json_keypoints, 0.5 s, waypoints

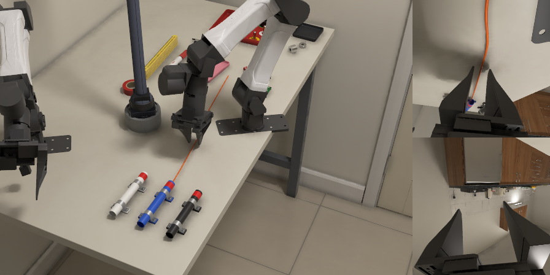R 355 -298 910, 95 2 -31, -8 98 -18, 75. L 121 128 818, 29 -16 -94, 48 88 0, 26. Camera 1327 -48 1836, -76 13 -64, 17 99 1
{"right": {"points": [241.0, -300.3, 947.0, 358.9, -344.4, 918.1, 351.3, -251.2, 901.3]}, "left": {"points": [85.9, 146.9, 931.1, 131.8, 148.3, 817.9, 110.0, 108.1, 817.8]}}

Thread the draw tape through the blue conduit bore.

{"left": {"points": [83.3, 148.4, 926.7, 124.6, 141.6, 813.4, 111.5, 117.4, 813.4]}}
